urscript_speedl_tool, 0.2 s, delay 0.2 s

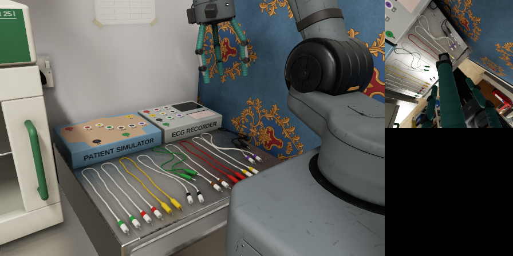R 95 191 774, 23 97 -12, 82 -13 56, 100. Camera 451, 2 41 91, 100 -5 0

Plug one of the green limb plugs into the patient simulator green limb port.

speedl(in_tool([0.026, -0.227, 0.063, -0.16, -0.34, 0.08]), a=5)
rq_move(172)
